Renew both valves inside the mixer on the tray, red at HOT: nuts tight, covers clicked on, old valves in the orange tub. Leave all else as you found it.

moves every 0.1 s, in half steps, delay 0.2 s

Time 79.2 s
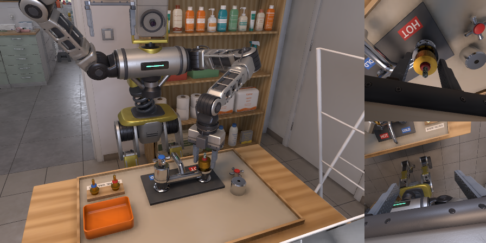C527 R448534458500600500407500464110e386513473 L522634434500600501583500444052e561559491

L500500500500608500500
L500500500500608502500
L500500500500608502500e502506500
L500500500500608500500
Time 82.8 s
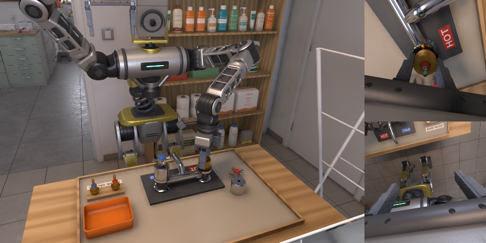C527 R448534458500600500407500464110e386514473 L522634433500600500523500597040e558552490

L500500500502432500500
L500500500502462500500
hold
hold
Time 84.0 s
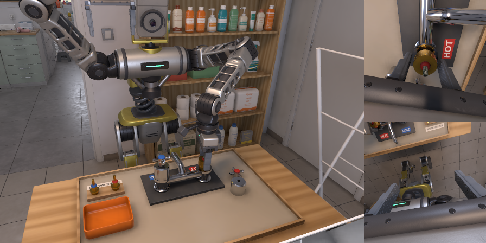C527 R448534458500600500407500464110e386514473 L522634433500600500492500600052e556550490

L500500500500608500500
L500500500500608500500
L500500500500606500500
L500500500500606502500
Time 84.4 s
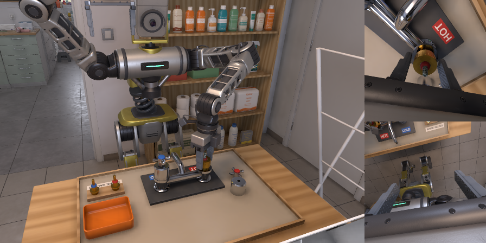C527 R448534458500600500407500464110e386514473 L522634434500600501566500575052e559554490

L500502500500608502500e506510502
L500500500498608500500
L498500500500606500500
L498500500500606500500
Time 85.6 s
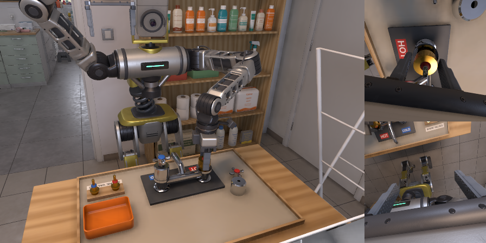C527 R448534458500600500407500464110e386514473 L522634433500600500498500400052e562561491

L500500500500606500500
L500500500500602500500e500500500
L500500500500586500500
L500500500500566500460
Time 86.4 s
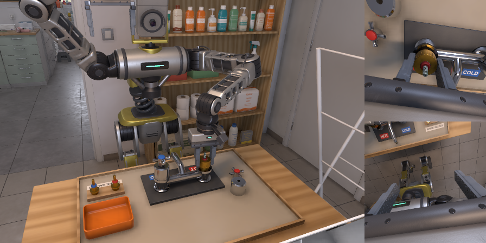C527 R448534458500600500407500464110e386514473 L522634434500600500403500475039e563564491

L500500500500418500500
L500500500500402500500
L500500500500394500500
L500500500500392500500e496488498
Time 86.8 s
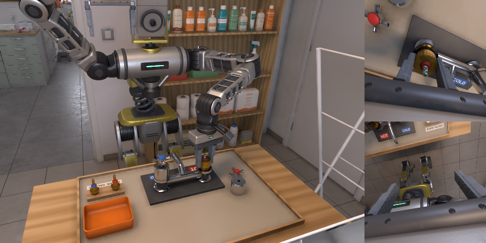C527 R448534458500600500407500464110e386514473 L522634434500600500420500440040e563564491

L500500500500394500500
L500498500500394500500
L500498500500392500500
L500498502500392500500
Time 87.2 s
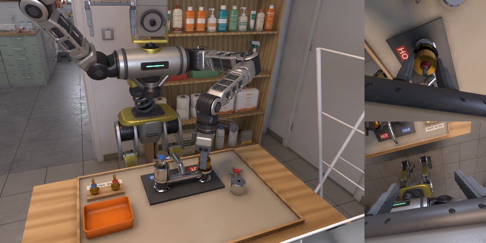C527 R448534458500600500407500464110e386513473 L522634433500600500487500401040e562562491

L500498502500392500500e494482498
L500498502502392500500
L500498502502394500500
L500498500502394500500
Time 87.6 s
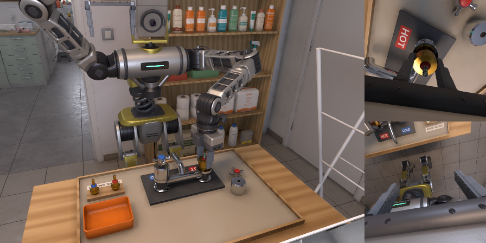C527 R448534458500600500407500464110e386513473 L522633433500600500563500423039e562559491

L500498500502392500500
L500498500500392500500
L500498502500392500500
L500496502500392500500
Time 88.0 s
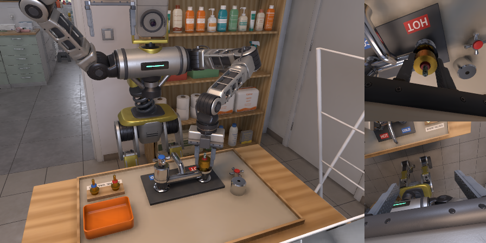C527 R448534458500600500407500464110e386513473 L522633433500600500600500492039e561557491

L500496500500392500500e490480499
L500496500500394500500
L500496500500394500500
L500496500500392500500
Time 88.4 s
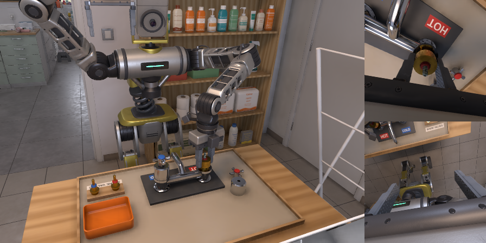C527 R448534458500600500407500464110e386514473 L522633433500600500580500559039e559554490

L500496502500392500500
L500498500500398500500
L500500500502414500500
L500500500500434500500e488484499
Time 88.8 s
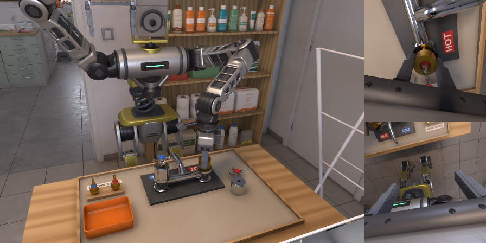C527 R448534458500600500407500464110e386514473 L522633434500600500502500600039e557551490

L500498500500462500500
hold
hold
hold
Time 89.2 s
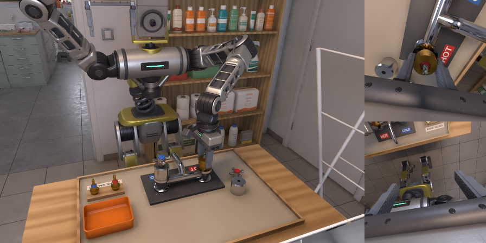C527 R448534458500600500407500464110e386514473 L522633434500600500456500590039e555548490

L500480500
L500456502
L502432506
L509428515
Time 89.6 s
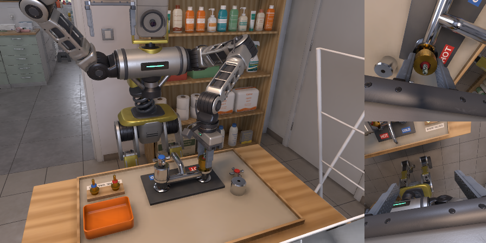C527 R448534458500600500407500464110e386514473 L522633434500600501454499589039e555547490

L527468538
L541520557
L543556561
L536570553
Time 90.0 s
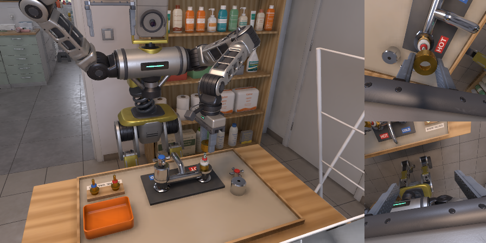C527 R448534458500600500407500464110e386514473 L524619436500600500454500589039e559540496

L534576549
L534576549e535534517
L530574544e542550519
L523566534e539560517
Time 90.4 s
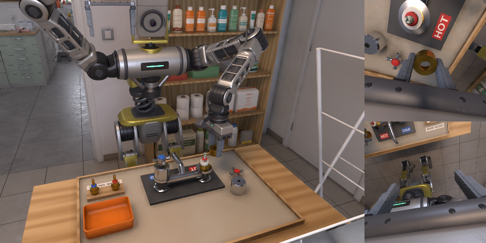C527 R448534458500600500407500464110e386514473 L533634450500600500454500589039e568544502

L514550519e527554510
L505534508e516544505
L500518500e506524500
hold
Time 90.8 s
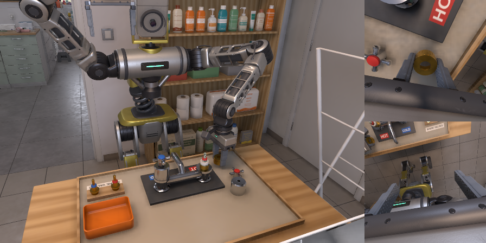C527 R448534458500600500407500464110e386514473 L538648457500600501454499589039e576555506

hold
L500500500
L500500500500500500517
hold
hold
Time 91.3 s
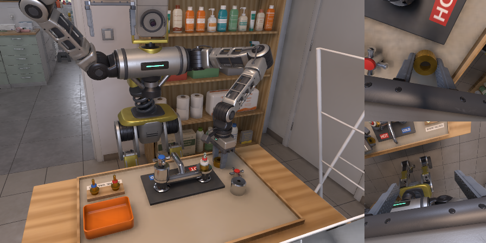C527 R448534458500600500407500464110e386513473 L538650457500600500454500589039e577558506

hold
L500496500
L500476500
L498454496500500500497
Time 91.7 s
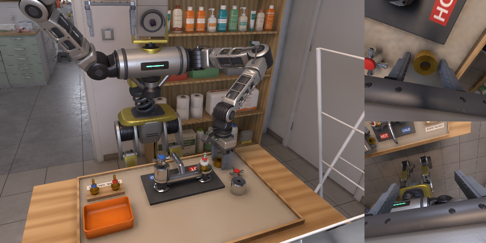C527 R448534458500600500407500464110e386513473 L539650457500600500454500589056e577558506

L489432483500502500500
L475420464500506500497
L464418449500510500500
L457424439500512500496
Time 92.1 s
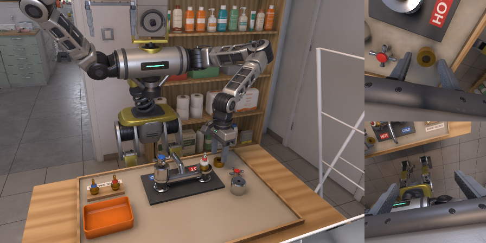C527 R448534458500600500407500464110e386513473 L537639455500600500455500589051e577554507

L455434433500514500500
L455442433500514500500
L459462443500510500500
L469480458500508500500
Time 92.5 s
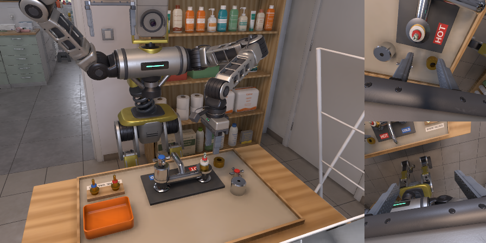C527 R448534458500600500407500464110e386513473 L527623441500600500464500593047e568548500

L484494477
L495498492500502500497
hold
hold
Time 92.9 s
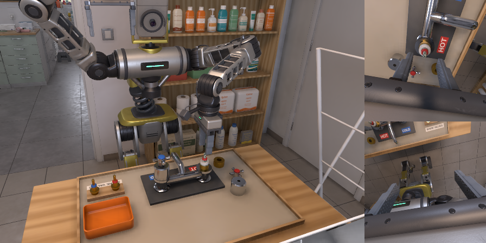C527 R448534458500600500407500464110e386513473 L522619434500600501468499595047e560548493

hold
hold
L502516500
L502534500
L500546500
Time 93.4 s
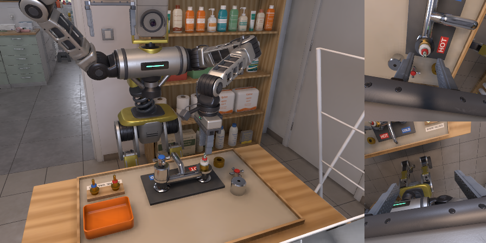C527 R448534458500600500407500464110e386513473 L522619434500600500468500595044e560548493

L500548500
L500542500
L500530500
L500516500
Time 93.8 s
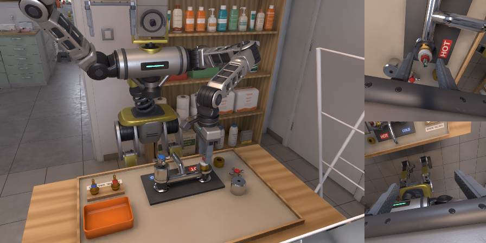C527 R448534458500600500407500464110e386513473 L522629434500600501469499595044e560553491

hold
hold
L500498500498500500460
L500498500498500500460
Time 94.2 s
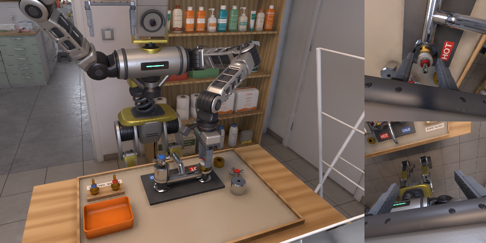C527 R448534458500600500407500464110e386513473 L522632434500600501469499595044e560555491

L500500500500498500468
hold
hold
hold
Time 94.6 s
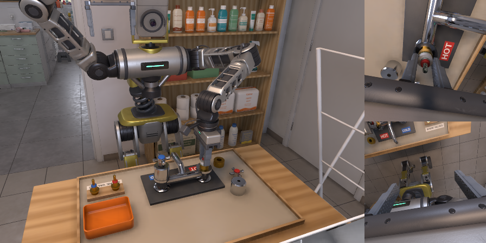C527 R448534458500600500407500464110e386513473 L522632433500600500468500595028e560554491

R516518495500500500496 L500478500
R533538489500500500489 L502452502e501470510
R549556484 L515432509
R561568481500500500492 L530430522
R567576479e540502475 L553454540
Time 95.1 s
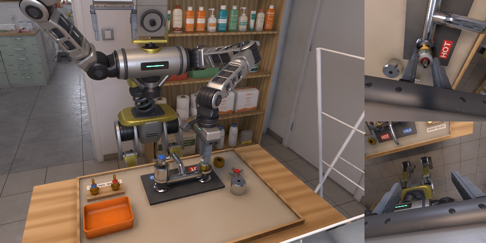C527 R450537457500600500407500464099e388514472 L522628434500600500468500595028e560551492

R568576477500500500493e544502476 L575486556
R569576479e548506472 L585502563
R569578479500500498492e552510470 L585502563
R567576479 L583502562
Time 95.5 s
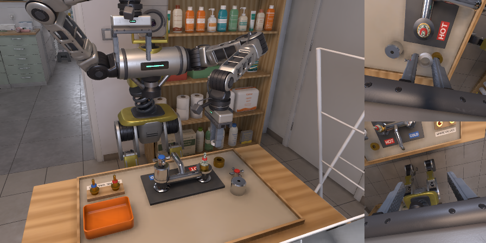C527 R465554452500600501407500464084e396514466 L533617442500600500468500595028e569546502

R566576477498500500493 L583500564
R568576477 L583500562
R569576479500500498493e566522477 L579502558
R567576479e567524479 L564502547
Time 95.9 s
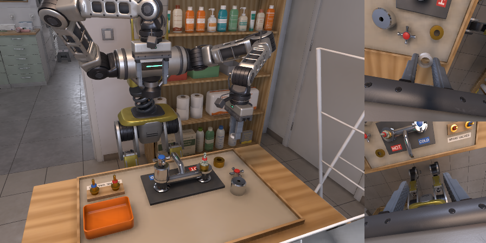C527 R478569448500600501407500464069e409518459 L549617454500600500468500595028e582547520

R566576477500500500492e571532478 L545500535
R568576477e573538480 L524500518
R568578477498500498493e571544484
R566576477e571548488
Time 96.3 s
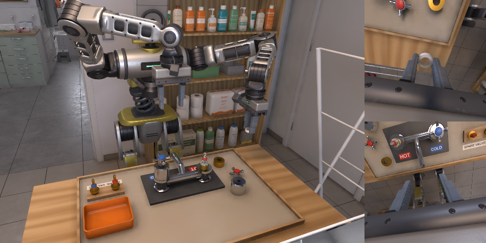C527 R495588443500600501407500464054e425524454 L566617466500600500468500595028e588550534

R566576477500500500493e572552492
R567574479
R563572479498500498496
R551558482498500498500
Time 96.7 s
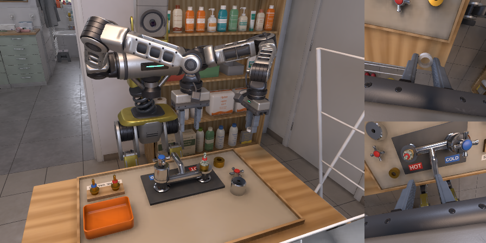C527 R510605438500600501407500464040e441534451 L567617467500600500468500595028e589550535

R537540487
R517520493
hold
R500498500
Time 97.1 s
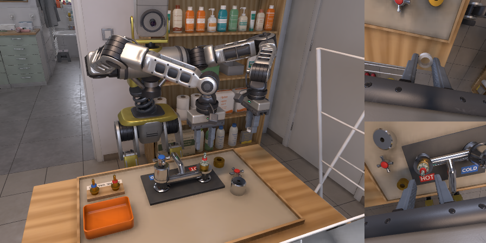C527 R521618434500600500407500464036e453546451 L567617467500600500468500595028e589550535

R500498500
R500502500
R500516498
R500530498500502500500
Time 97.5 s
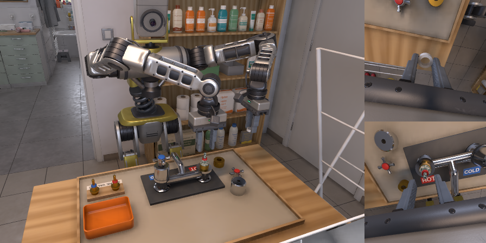C527 R522619434500600500407500464036e454547451 L567617467500600500468500595028e589550535

R500540500
R500544500
R500538500
R500528500
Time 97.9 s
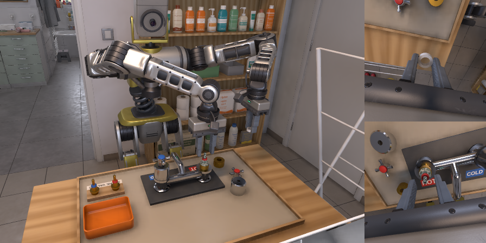C527 R522623433500600500407500464036e455550451 L567617467500600500468500595028e589550535

R500514500
hold
hold
R500500500500500500464
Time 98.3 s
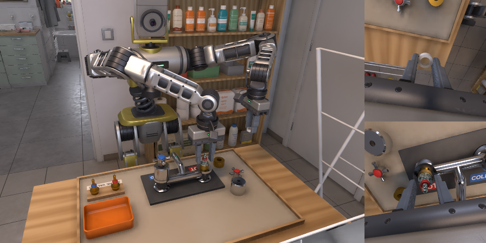C527 R522631434500600500407500464036e455553450 L567617467500600500468500595028e589550535

hold
hold
hold
hold
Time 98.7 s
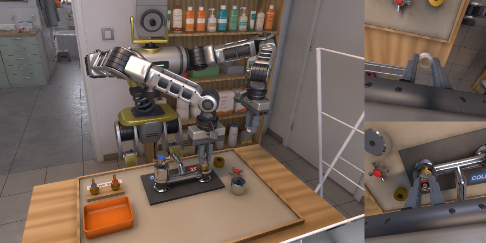C527 R522631434500600500407500464016e455553450 L567617467500600500468500595028e589550535

hold
R500476500
R496450496
R475434482e474458498
R449432464500502500500e453454490
R432438451e436460483
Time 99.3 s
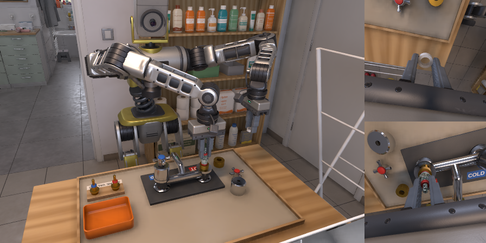C527 R521624433500600500407500464016e454550450 L567617467500600500468500595028e589550535

R424450446502504500500e432470481
R417460442e430478481
R415470440500502502500e432486483
R413484437500504502500e435494485
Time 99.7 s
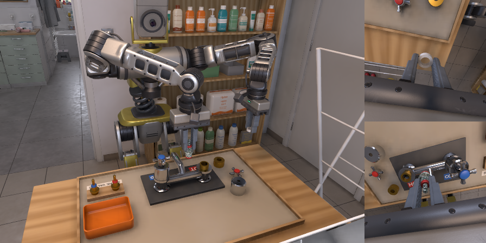C527 R506611422501600500406501466016e441542447 L567617467500600500468500595028e589551535

R413500437500504500500e437502485
R415522440500504500500
R419542444e442536478
R424556446500502502500e448544480
